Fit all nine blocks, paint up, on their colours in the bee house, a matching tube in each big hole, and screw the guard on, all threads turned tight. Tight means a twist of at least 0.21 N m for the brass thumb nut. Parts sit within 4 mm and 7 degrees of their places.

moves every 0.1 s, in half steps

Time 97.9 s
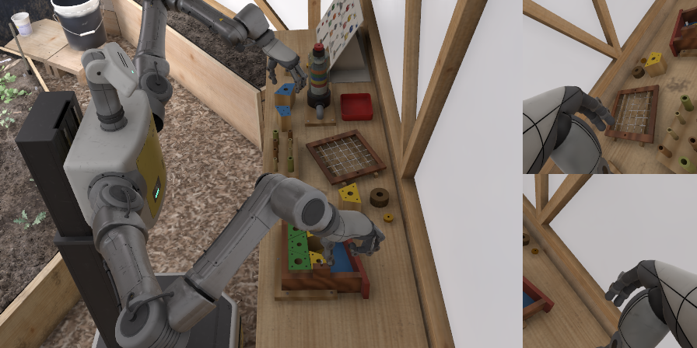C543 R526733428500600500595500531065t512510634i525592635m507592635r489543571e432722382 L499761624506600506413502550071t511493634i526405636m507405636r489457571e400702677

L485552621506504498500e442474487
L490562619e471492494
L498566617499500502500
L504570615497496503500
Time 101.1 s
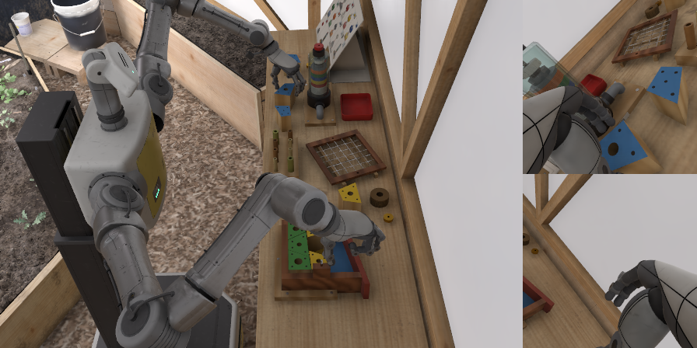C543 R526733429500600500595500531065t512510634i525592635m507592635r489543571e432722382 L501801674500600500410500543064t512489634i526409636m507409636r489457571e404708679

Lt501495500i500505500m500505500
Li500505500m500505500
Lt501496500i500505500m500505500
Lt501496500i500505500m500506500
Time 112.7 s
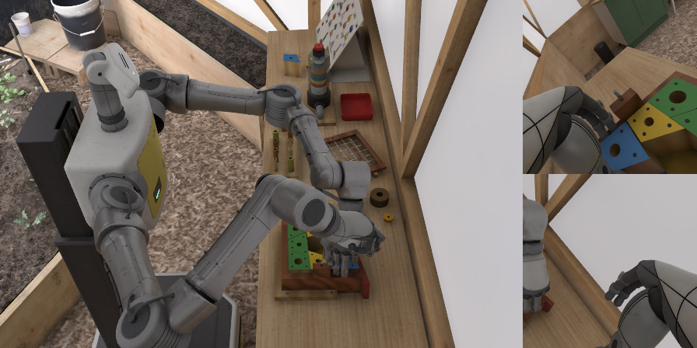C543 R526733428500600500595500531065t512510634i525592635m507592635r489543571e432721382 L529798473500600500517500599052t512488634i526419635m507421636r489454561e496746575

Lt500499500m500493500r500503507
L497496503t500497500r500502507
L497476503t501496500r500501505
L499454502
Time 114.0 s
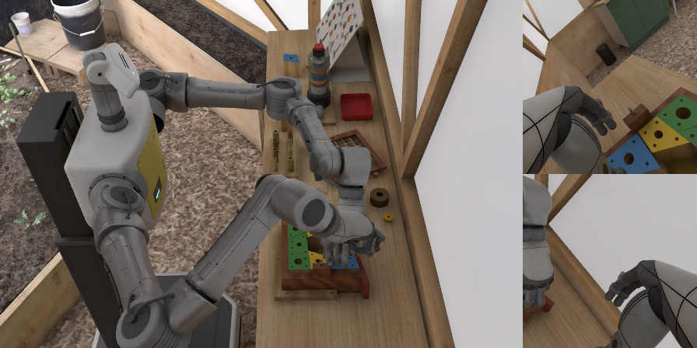C543 R526733428500600500595500531065t512510634i525592635m507592635r489543571e432721382 L529787474500600500515500599053t513484634i526415635m507414636r489457571e496740577

L512498563500470500500t499508500i500492500m500492500
L515500581500460500500t498510500i500490500m499490500
L519500603498450501500t498509500i500491500m499491500
L523502616498442501500
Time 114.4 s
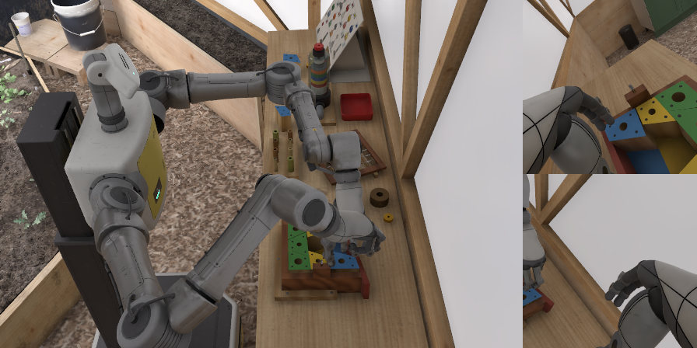C543 R526733428500600501595500531065t512510634i525592635m507592635r489543571e432722382 L532787489501600500487500599075t511494634i526404635m507403636r489457571e497738596

L525502624500436500500
L524502626500436500500
L524502626501436502500
L526502626501436502500
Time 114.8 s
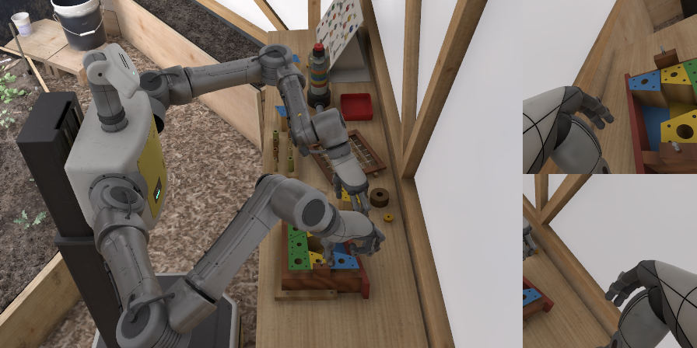C543 R526733428500600501595500531065t512510634i525592635m507592635r489543571e432722382 L538788515501600499444501583080t511497634i526401635m506401636r489457571e491739620

L526502626500434500500
L526502626500434500500
L522502627501434502500e466498564
L514502629501434502500
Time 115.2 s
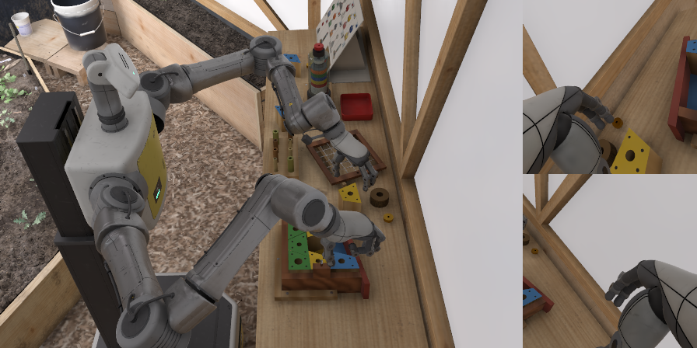C543 R526733428500600501595500531065t512510634i525592635m507592635r489543571e432722382 L542788538501600499416501554080t511497634i526401635m506401636r489457571e483740636

L502502630502432501500
L491502629502430501500
L476504626502430501500
L462504623501430502500e458496549
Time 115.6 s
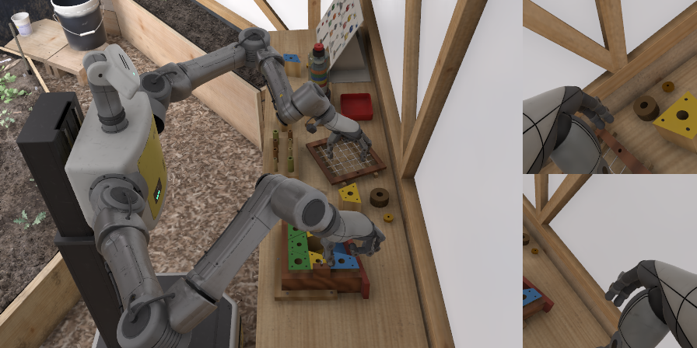C543 R526733428500600501595500531065t512510634i525592635m507592635r489543571e432722382 L541789568501600499400501501080t511497634i526401635m506401636r489457571e474740649

L449502619501430502500e457488548
L439502615502432501500
L429506610503434503500
L428502606503434503500
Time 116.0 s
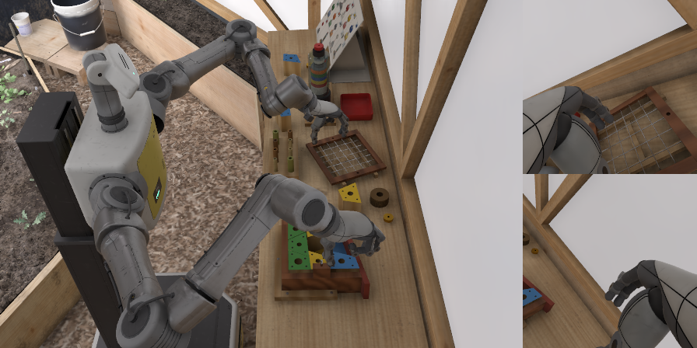C543 R526733428500600500595500531065t512510634i525592635m507592635r489543571e432722382 L529790592501600499411501454080t511497634i526401635m506401636r489457571e463738660

L426504606501434504500
L425504607501434504500e449482540
L425504607501436504500e445476534
L425502607503436503500e445474532
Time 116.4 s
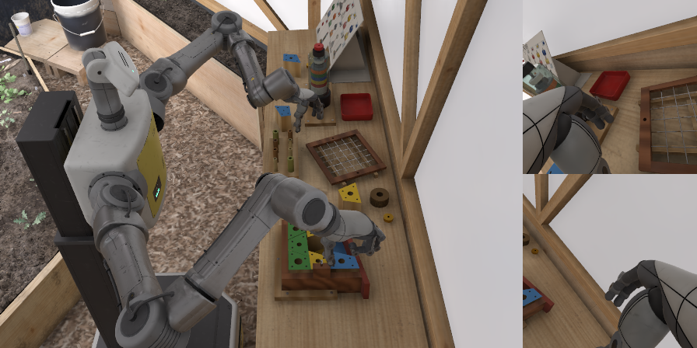C543 R526733428500600500595500531065t512510634i525592635m507592635r489543571e432721382 L514790614501600499442500419080t511497634i526401635m506401636r489457571e451734669

L426504604501436504500e440476532
L431500601501438504500
L437504587501446504500
L449502571501456502500
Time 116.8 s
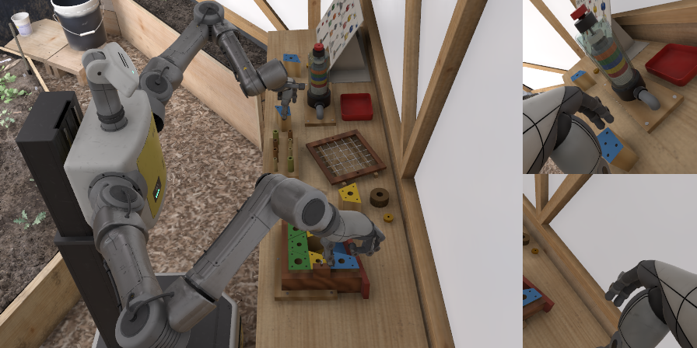C543 R526733429500600500595500531065t512510634i525592635m507592635r489543571e432722382 L500791634501600499481500402080t511497634i526401635m506401636r489457571e437728676

L463502552501468504500
L474500534501478504500
L486498516
L495500505
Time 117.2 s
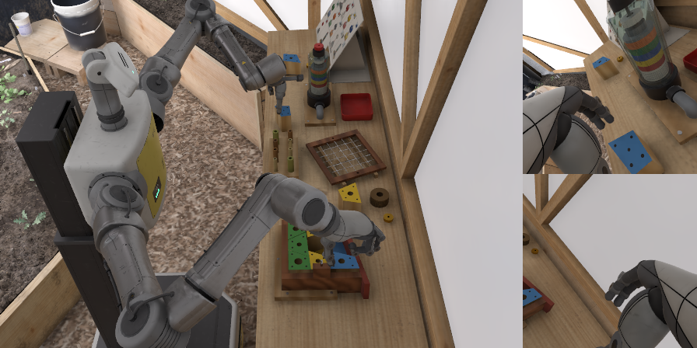C543 R526733429500600500595500531065t512510634i525592635m507592635r489543571e432722382 L494791642500600500498500400080t511497634i526401635m506401636r489457571e432725678

L498500501500500500500
hold
L500502500
L508520500
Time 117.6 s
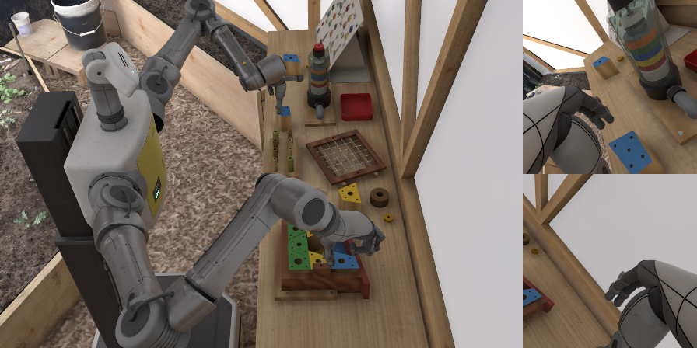C543 R526733429500600500595500531065t512510634i525592635m507592635r489543571e432722382 L495792642500600500498500400080t511497634i526401635m506401636r489457571e432725678

L515538502
L511544503
L504538501
L498522501
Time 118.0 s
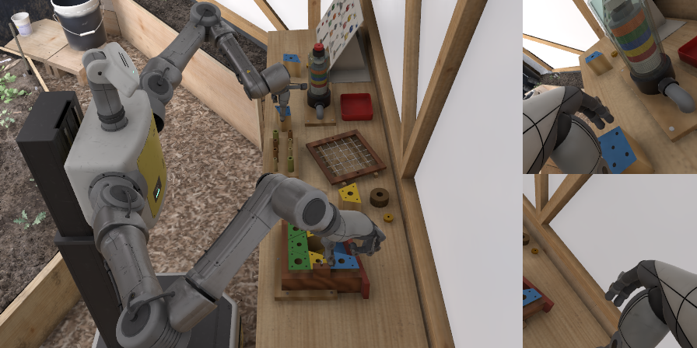C543 R526733429500600500595500531065t512510634i525592635m507592635r489543571e432722382 L497801642500600500498500400080t511497634i526401635m506401636r489457571e435730677

hold
hold
hold
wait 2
L499498498
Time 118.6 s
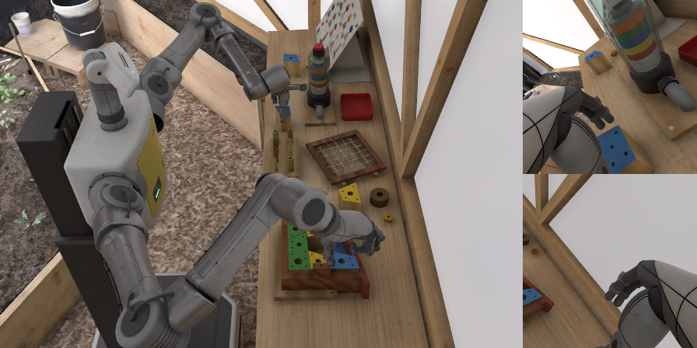C543 R526733428500600500595500531065t512510634i525592635m507592635r489543571e432722382 L497801643500600500498500400080t511497634i526401635m506401636r489457571e435731677

hold
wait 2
Lt501496500i500504500m500503500
Lt501495500i500505500m500505500
Lt501495500i500505500
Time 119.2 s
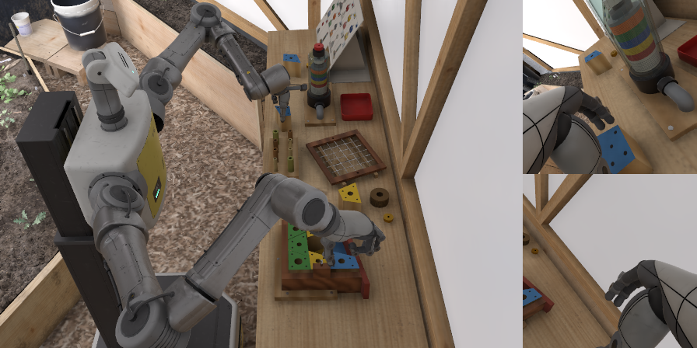C543 R526733429500600500595500531065t512510634i525592635m507592635r489543571e432722382 L497801642500600500498500400074t511494634i526405635m506403636r489457571e435731677

Lt501495500i500505500m500505500
Lt501495500i500505500m501505500
Lt501495500i500505500m501505500
Lt501495500i500505500m500505500
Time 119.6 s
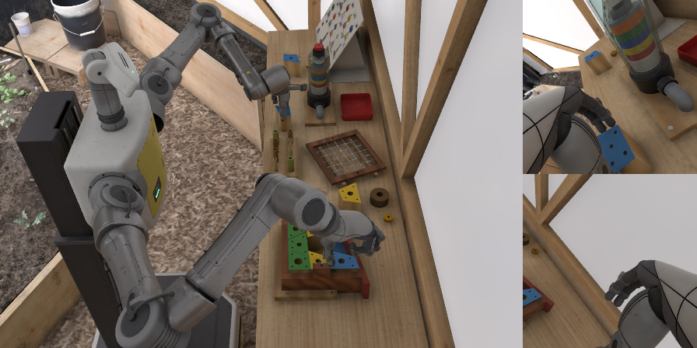C543 R526733429500600500595500531065t512510634i525592635m507592635r489543571e432722382 L497801642500600500498500400062t512489634i526411635m507409636r489457571e435731677

Lt500501500i500505500m500505500
Lt500502500i500505500m500505500
Li500505500m500500499
Li500505500m500499500
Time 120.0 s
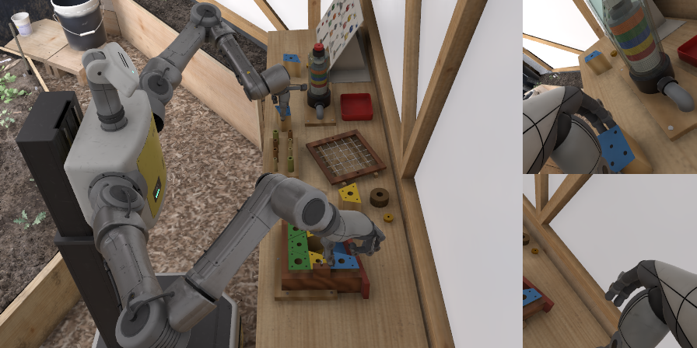C543 R526733429500600500595500531065t512510634i525592635m507592635r489543571e432722382 L497801642500600500498500400058t512489634i526416635m507414636r489457571e435731677

Lt500499500i499500500m500501500
Lt501490500i499503500m500506500r500500499
Lt501481499i499507499m500509498r500500497
Lt501476497i499511498m500511497
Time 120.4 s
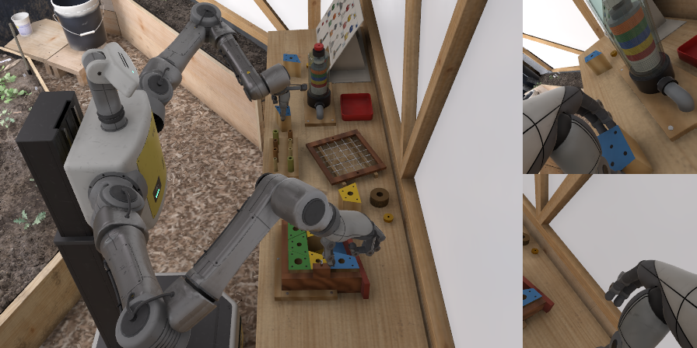C543 R526733428500600500595500531065t512510634i525592635m507592635r489543571e432722382 L497801642500600500498500400055t512487634i525417636m507415636r489457570e435731677

Lt501478497r500500497
Lt501477496i499513498m499512497r500500497
Lt501477496r500500497
Lt501477496i499512498r500500497
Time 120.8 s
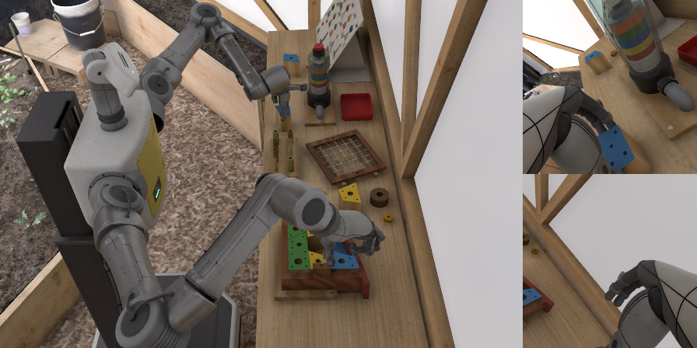C543 R526733429500600500595500531065t512510634i525592635m507592635r489543571e432722382 L497801642500600500498500400054t512487634i526418635m507416635r489457566e435731677

Lt501477497r500499497
Lt501477497r500499497
L498486499t501477497r500499497
L498464499t501477497
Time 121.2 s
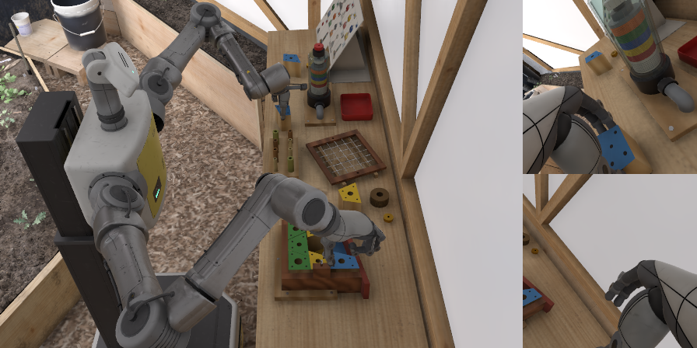C543 R526733429500600500595500531065t512510634i525592635m507592635r489543571e432722382 L497799642500600500498500400054t512487634i526418635m507416635r489455562e435731677

L499438498500502500500t501477497r500499498
L503414495500508500500t501477497
L509416487500518500500t500477497r500498499
L518436476500530500500t500477497e505476495
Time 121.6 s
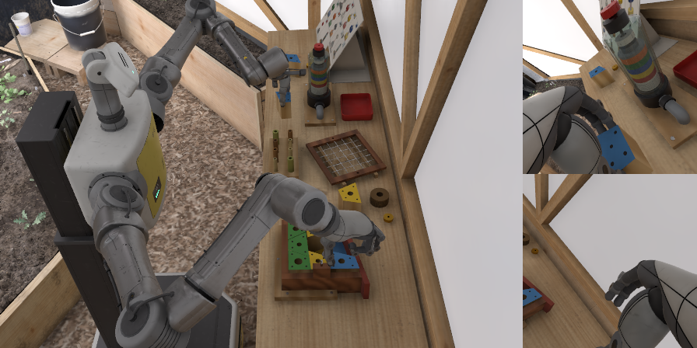C543 R526733428500600500595500531065t512510634i525592635m507592635r489543571e432722382 L499784640500600500489500401054t512487634i526418635m507416635r489454560e433724677

L527462465500546500500t500477496e510488493
L539482454500562500500t500477496e510500497
L543494446500572500500t500477496e512510497
L544498444500576500500t500477497e510510497
